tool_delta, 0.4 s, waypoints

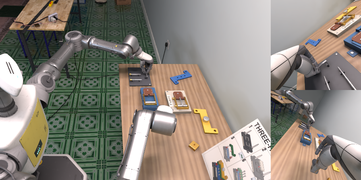R 158 735 568, 5 99 17, 26 -17 95, 8, tips 17 33 123, 18 68 124, 7 47 80, -11 43 71. L 128 835 1058, 3 100 0, -100 3 -8, 0, tips 17 -42 135, 18 -60 136, 7 -47 74, -11 -45 66. Base. Camera 870, 5 69 72, 100 -7 0

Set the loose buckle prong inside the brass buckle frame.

R500500500500500500501t500501500i500500500m500500500r500501499 L502499465t501494498i501505499m500500500r500500500 B500500500
